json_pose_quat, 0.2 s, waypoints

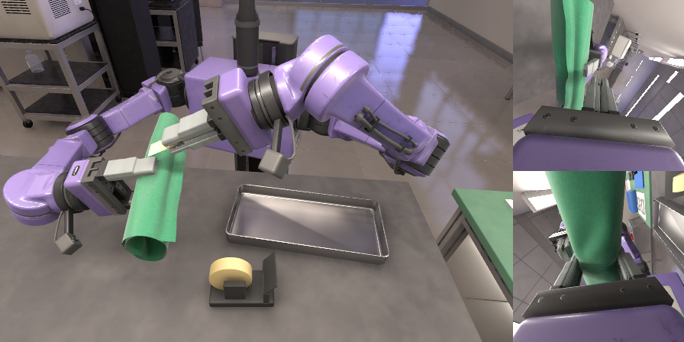R 546 35 255, -34 93 17, -23 10 -97, 61. L 543 80 342, 26 -87 -42, 30 -34 89, 5. Base. Camera 817 289 566, -72 -24 -65, -33 94 1
{"right": {"position": [0.546, 0.035, 0.255], "rotation": [0.740, -0.640, -0.053, 0.201], "gripper": 0.061}, "left": {"position": [0.543, 0.080, 0.342], "rotation": [0.536, 0.819, 0.201, 0.029], "gripper": 0.005}, "base": [0.000, 0.000, 0.000]}

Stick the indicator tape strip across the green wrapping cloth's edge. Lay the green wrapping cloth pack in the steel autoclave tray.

{"right": {"position": [0.546, 0.035, 0.256], "rotation": [0.740, -0.639, -0.054, 0.201], "gripper": 0.052}, "left": {"position": [0.543, 0.068, 0.316], "rotation": [0.547, 0.812, 0.202, 0.034], "gripper": 0.000}}
